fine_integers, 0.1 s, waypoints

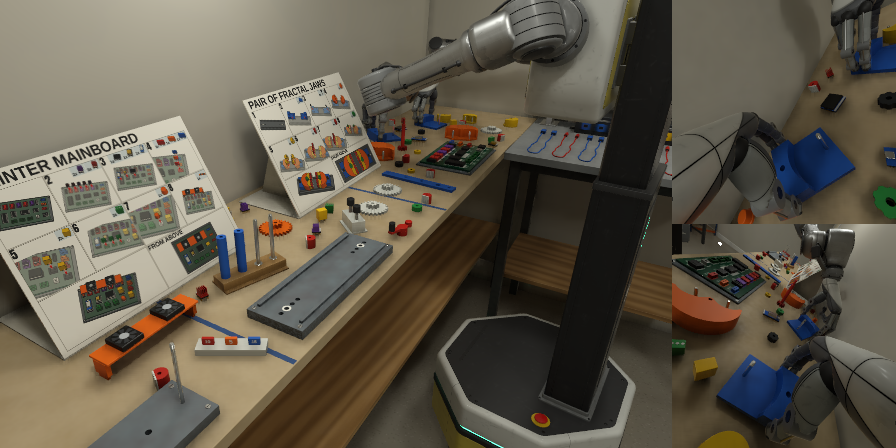R 642 -433 31, 0 0 -100, 7 100 0, 74, tips 11 6 134, 26 96 136, 7 96 135, -11 43 68. L 686 -154 30, -1 0 -100, -84 54 0, 74, tips 11 -6 134, 26 -96 135, 7 -96 135, -11 -44 68. Base. Camera -224 1293 533, 54 -71 -45, -80 -60 0
64241,-43334,3063,-1095,-31366,-47,7373,1129,605,13395,2580,9580,13556,690,9616,13510,-1103,4336,6827,68556,-15445,2974,15047,-27502,-26,7374,1128,-597,13390,2589,-9587,13542,716,-9594,13513,-1110,-4379,6806,0,0,0

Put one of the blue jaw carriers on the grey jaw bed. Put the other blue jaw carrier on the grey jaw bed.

63643,-42533,10063,-1091,-31375,-37,5928,1429,4902,12595,2370,7294,13354,604,7228,13118,-1103,4441,6329,68556,-15445,9974,15223,-27397,43,5996,1424,-4970,12586,2437,-7316,13341,667,-7212,13029,-1109,-4483,6303,1,0,0
